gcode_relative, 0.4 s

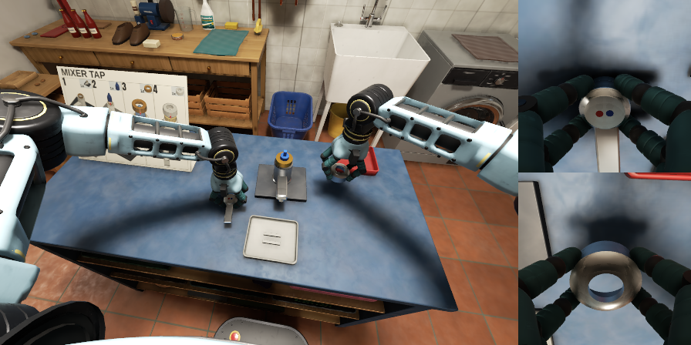R 547 -153 957, 1 0 -100, 5 -100 0, 36, tips 19 -25 130, 19 27 131, -19 27 131, -19 -26 130. L 454 151 877, 0 1 -100, 8 -100 -1, 15, tips 20 15 128, 19 -16 129, -19 -17 130, -19 18 130. Base. Head 9 51. Camera 130 12 1433, 62 10 -78, 16 -99 0

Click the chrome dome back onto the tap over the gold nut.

T1 G91 G1 X4.7 Y52.8 Z62.4 A0.0 B0.0 C0.0 S21.4
T2 G91 G1 X-0.1 Y0.3 Z18.6 A0.0 B0.0 C0.0 S0.3
